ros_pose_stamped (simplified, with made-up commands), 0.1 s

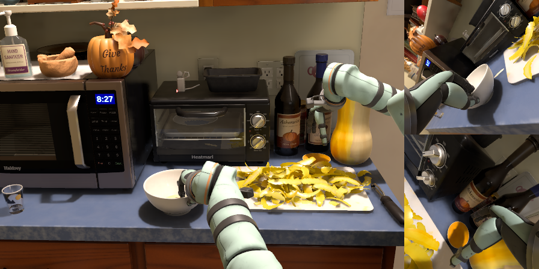R 261 -584 96, 0 2 -100, 22 -98 -2, 81, tips 12 -10 103, 18 89 104, 3 89 105. L 580 -290 58, 22 -38 -90, -45 78 -44, 1, tips 12 -36 104, 17 -49 105, 3 -50 106. Camera 461 574 541, 9 -93 -35, -100 -8 -4
right_pose: {position: {x: 0.2607, y: -0.5836, z: 0.0958}, orientation: {x: -0.994, y: -0.109, z: 0.000, w: 0.008}}
right_gripper: {position: 0.0806}
right_thumb: {thumb_x: 0.0123, thumb_y: -0.0101, thumb_z: 0.1033}
right_index: {index_x: 0.0180, index_y: 0.0889, index_z: 0.1041}
right_middle: {middle_x: 0.0031, middle_y: 0.0893, middle_z: 0.1052}
left_pose: {position: {x: 0.5802, y: -0.2903, z: 0.0578}, orientation: {x: -0.250, y: 0.941, z: -0.220, w: 0.059}}
left_gripper: {position: 0.0011}
left_thumb: {thumb_x: 0.0124, thumb_y: -0.0357, thumb_z: 0.1037}
left_index: {index_x: 0.0172, index_y: -0.0491, index_z: 0.1052}
left_middle: {middle_x: 0.0033, middle_y: -0.0498, middle_z: 0.1056}

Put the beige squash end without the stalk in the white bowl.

right_pose: {position: {x: 0.2561, y: -0.6078, z: 0.0598}, orientation: {x: -0.998, y: -0.056, z: 0.002, w: 0.017}}
right_thumb: {thumb_x: 0.0124, thumb_y: -0.0096, thumb_z: 0.1036}
right_index: {index_x: 0.0180, index_y: 0.0885, index_z: 0.1042}
right_middle: {middle_x: 0.0032, middle_y: 0.0903, middle_z: 0.1051}
left_pose: {position: {x: 0.5804, y: -0.2902, z: 0.0575}, orientation: {x: -0.250, y: 0.941, z: -0.220, w: 0.058}}
left_gripper: {position: 0.0000}
left_thumb: {thumb_x: 0.0120, thumb_y: -0.0388, thumb_z: 0.1027}
left_index: {index_x: 0.0178, index_y: -0.0466, index_z: 0.1046}
left_middle: {middle_x: 0.0035, middle_y: -0.0473, middle_z: 0.1045}
